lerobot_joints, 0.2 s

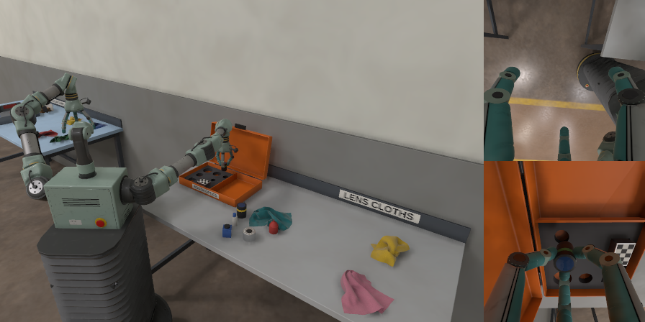R joints 106 44 -109 34 -116 117 16, 587 -525 113, 0 1 -100, -41 91 1, 28, tips 0 -21 146, 20 12 146, -19 11 146. L joints 142 29 -118 65 -104 140 -112, 494 251 375, 0 0 -100, 0 -100 0, 142, tips 0 82 147, 71 -41 147, -71 -41 147. Torso joints 246. Base. Camera -1145 -650 966, 90 1 -43, 1 -100 1
{"right_j1.pos": 106.0, "right_j2.pos": 43.5, "right_j3.pos": -108.5, "right_j4.pos": 34.4, "right_j5.pos": -116.4, "right_j6.pos": 117.3, "right_j7.pos": 16.3, "right_grip.pos": 20, "right_thumb_x.pos": 0.0, "right_thumb_y.pos": -21.1, "right_thumb_z.pos": 146.1, "right_index_x.pos": 19.7, "right_index_y.pos": 11.9, "right_index_z.pos": 145.8, "right_middle_x.pos": -18.8, "right_middle_y.pos": 10.9, "right_middle_z.pos": 145.7, "left_j1.pos": 141.7, "left_j2.pos": 28.6, "left_j3.pos": -117.8, "left_j4.pos": 64.9, "left_j5.pos": -104.5, "left_j6.pos": 140.5, "left_j7.pos": -112.3, "left_grip.pos": 100, "left_thumb_x.pos": 0.0, "left_thumb_y.pos": 82.0, "left_thumb_z.pos": 146.6, "left_index_x.pos": 71.1, "left_index_y.pos": -41.1, "left_index_z.pos": 146.5, "left_middle_x.pos": -71.1, "left_middle_y.pos": -41.0, "left_middle_z.pos": 146.5, "t1.pos": 245.8, "forward.pos": 0.0, "left.pos": 0.0, "turn_left.pos": 0.0}

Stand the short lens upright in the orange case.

{"right_j1.pos": 103.2, "right_j2.pos": 43.8, "right_j3.pos": -107.2, "right_j4.pos": 33.9, "right_j5.pos": -115.7, "right_j6.pos": 114.1, "right_j7.pos": 17.5, "right_grip.pos": 9, "right_thumb_x.pos": 0.0, "right_thumb_y.pos": -6.3, "right_thumb_z.pos": 139.3, "right_index_x.pos": 2.1, "right_index_y.pos": 1.0, "right_index_z.pos": 136.1, "right_middle_x.pos": -1.7, "right_middle_y.pos": 0.2, "right_middle_z.pos": 136.8, "left_j1.pos": 141.7, "left_j2.pos": 28.6, "left_j3.pos": -117.8, "left_j4.pos": 65.0, "left_j5.pos": -104.5, "left_j6.pos": 140.5, "left_j7.pos": -112.3, "left_grip.pos": 100, "left_thumb_x.pos": 0.0, "left_thumb_y.pos": 82.0, "left_thumb_z.pos": 146.6, "left_index_x.pos": 71.1, "left_index_y.pos": -41.1, "left_index_z.pos": 146.5, "left_middle_x.pos": -71.1, "left_middle_y.pos": -41.0, "left_middle_z.pos": 146.5, "t1.pos": 245.8, "forward.pos": 0.0, "left.pos": -0.3, "turn_left.pos": 0.0}
